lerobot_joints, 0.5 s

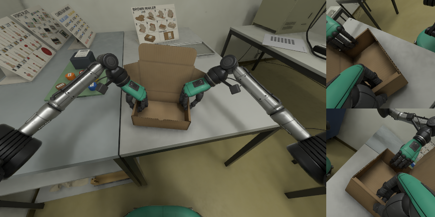R joints 64 33 -41 81 92 -86 -64, 553 -111 789, -2 10 -100, -10 99 10, 3, tips 16 36 123, 22 55 126, 3 53 125, -13 50 121, -27 51 110. L joints 68 32 -48 85 79 -91 -55, 550 120 779, 2 20 -98, 9 98 20, 4, tips 16 -39 122, 20 -58 124, 4 -58 123, -12 -58 120, -28 -58 109. Torso joints 152. Base. Head 0 34. Camera 194 -1 1187, 66 0 -75, 0 -100 0
{"right_j1.pos": 63.7, "right_j2.pos": 33.3, "right_j3.pos": -41.4, "right_j4.pos": 81.2, "right_j5.pos": 91.6, "right_j6.pos": -86.3, "right_j7.pos": -63.6, "right_grip.pos": 3, "right_thumb_x.pos": 16.2, "right_thumb_y.pos": 36.0, "right_thumb_z.pos": 123.5, "right_index_x.pos": 21.9, "right_index_y.pos": 55.1, "right_index_z.pos": 125.6, "right_middle_x.pos": 3.4, "right_middle_y.pos": 52.8, "right_middle_z.pos": 124.8, "right_ring_x.pos": -13.0, "right_ring_y.pos": 50.2, "right_ring_z.pos": 121.1, "right_little_x.pos": -27.2, "right_little_y.pos": 51.4, "right_little_z.pos": 109.6, "left_j1.pos": 67.9, "left_j2.pos": 32.1, "left_j3.pos": -48.0, "left_j4.pos": 85.3, "left_j5.pos": 78.6, "left_j6.pos": -90.8, "left_j7.pos": -54.9, "left_grip.pos": 4, "left_thumb_x.pos": 16.0, "left_thumb_y.pos": -39.4, "left_thumb_z.pos": 122.5, "left_index_x.pos": 20.0, "left_index_y.pos": -57.8, "left_index_z.pos": 124.4, "left_middle_x.pos": 4.5, "left_middle_y.pos": -58.1, "left_middle_z.pos": 122.6, "left_ring_x.pos": -12.4, "left_ring_y.pos": -58.2, "left_ring_z.pos": 120.0, "left_little_x.pos": -28.1, "left_little_y.pos": -58.4, "left_little_z.pos": 109.1, "t1.pos": 151.8, "forward.pos": 0.0, "left.pos": 0.0, "turn_left.pos": 0.0, "pan.pos": -0.1, "tilt.pos": 34.4}

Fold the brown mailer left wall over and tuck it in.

{"right_j1.pos": 63.6, "right_j2.pos": 33.5, "right_j3.pos": -41.3, "right_j4.pos": 81.4, "right_j5.pos": 91.6, "right_j6.pos": -86.2, "right_j7.pos": -63.7, "right_grip.pos": 0, "right_thumb_x.pos": 19.8, "right_thumb_y.pos": 74.0, "right_thumb_z.pos": 101.7, "right_index_x.pos": 18.9, "right_index_y.pos": 31.1, "right_index_z.pos": 112.6, "right_middle_x.pos": 4.7, "right_middle_y.pos": 41.5, "right_middle_z.pos": 118.8, "right_ring_x.pos": -11.0, "right_ring_y.pos": 44.2, "right_ring_z.pos": 119.1, "right_little_x.pos": -27.3, "right_little_y.pos": 51.3, "right_little_z.pos": 109.6, "left_j1.pos": 68.1, "left_j2.pos": 31.9, "left_j3.pos": -48.2, "left_j4.pos": 85.3, "left_j5.pos": 78.3, "left_j6.pos": -90.9, "left_j7.pos": -54.6, "left_grip.pos": 0, "left_thumb_x.pos": 21.8, "left_thumb_y.pos": -73.5, "left_thumb_z.pos": 103.1, "left_index_x.pos": 19.8, "left_index_y.pos": -36.2, "left_index_z.pos": 114.6, "left_middle_x.pos": 4.7, "left_middle_y.pos": -50.4, "left_middle_z.pos": 119.1, "left_ring_x.pos": -12.2, "left_ring_y.pos": -57.1, "left_ring_z.pos": 119.2, "left_little_x.pos": -28.0, "left_little_y.pos": -58.4, "left_little_z.pos": 109.1, "t1.pos": 151.8, "forward.pos": 45.5, "left.pos": 120.5, "turn_left.pos": -12.0, "pan.pos": -0.1, "tilt.pos": 34.5}
